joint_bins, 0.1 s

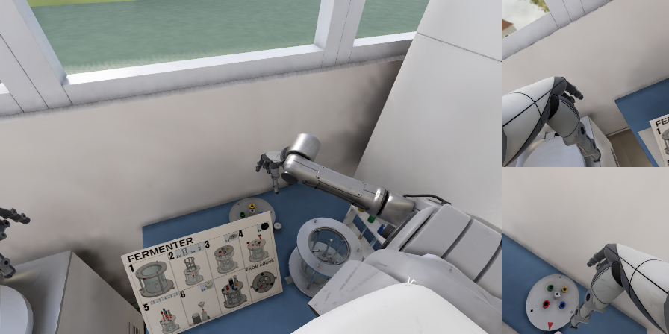R joints -1 53 -11 111 36 -58 42, 552 -458 991, 3 19 -98, 98 -20 -1, 73, tips 9 -10 133, 17 112 134, 7 47 80, -11 44 71. L joints 72 71 -86 127 45 -49 82, 606 174 1172, -4 -18 -98, -98 22 0, 73, tips 9 10 133, 16 -112 134, 7 -47 80, -10 -43 72. Torso joints 923. Base. Head -38 44. Camera 120 -52 1626, 57 -44 -70, -61 -79 0

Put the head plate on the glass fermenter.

133 126 124 126 126 128 126 180 128 128 128 128 128 128 128 128 128 128 128 128 128 128 128 128 128 128 128 181 128 128 128 128 128 128 128 128 128 128 128 128 128 128 129 124 128 128
